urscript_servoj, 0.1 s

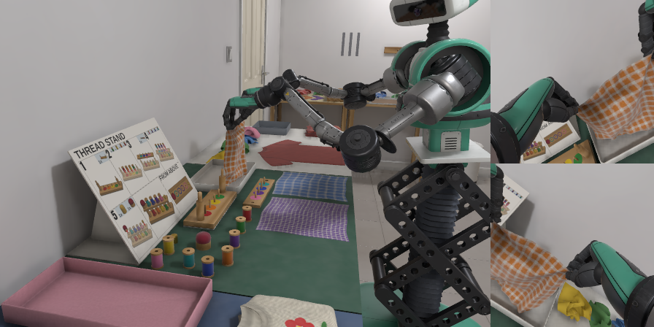R joints 60 39 -51 97 29 -54 44, 662 -127 233, 40 14 -91, 90 13 42, 0, tips 14 39 125, 19 50 125, 4 47 125, -13 47 122, -27 48 110. L joints 53 25 -42 97 15 -63 41, 657 73 232, 41 -13 -90, -90 10 -42, 0, tips 14 -43 124, 20 -52 126, 4 -46 125, -13 -47 122, -28 -49 109. Torso joints 255. Base. Camera 331 1307 496, 21 -93 -30, -97 -22 1
servoj([1.0516, 0.6854, -0.8853, 1.6970, 0.4992, -0.9433, 0.7655]) # right
rq_move(255) # right
set_thumb([0.014, 0.039, 0.125]) # right
set_index([0.019, 0.050, 0.125]) # right
set_middle([0.004, 0.047, 0.125]) # right
set_ring([-0.013, 0.047, 0.122]) # right
set_little([-0.027, 0.048, 0.110]) # right
servoj([0.9317, 0.4387, -0.7375, 1.6894, 0.2705, -1.0943, 0.7223]) # left
rq_move(255) # left
set_thumb([0.014, -0.043, 0.124]) # left
set_index([0.020, -0.052, 0.126]) # left
set_middle([0.004, -0.046, 0.125]) # left
set_ring([-0.013, -0.047, 0.122]) # left
set_little([-0.028, -0.049, 0.109]) # left
set_torso([0.255])
set_base([0.000, 0.000, 0.0000])

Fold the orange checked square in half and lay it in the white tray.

servoj([1.0530, 0.6436, -0.8980, 1.6054, 0.4872, -0.8863, 0.7419]) # right
set_thumb([0.017, 0.059, 0.117]) # right
set_index([0.020, 0.039, 0.121]) # right
set_middle([0.005, 0.043, 0.123]) # right
servoj([0.9404, 0.4104, -0.7464, 1.5993, 0.2598, -1.0288, 0.7085]) # left
set_thumb([0.017, -0.060, 0.118]) # left
set_index([0.020, -0.040, 0.122]) # left
set_middle([0.004, -0.042, 0.123]) # left
